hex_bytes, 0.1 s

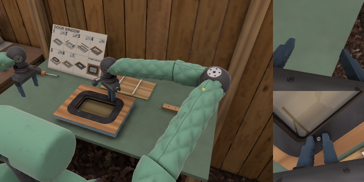R -132 799 900, 0 100 0, -66 0 75, 16. L -570 748 908, 0 100 0, -36 0 -93, 88. Base. Camera 870, 0 64 77, 100 -1 0

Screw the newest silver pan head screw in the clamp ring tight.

8008008007FF803575F5880080080080080080033A800800800
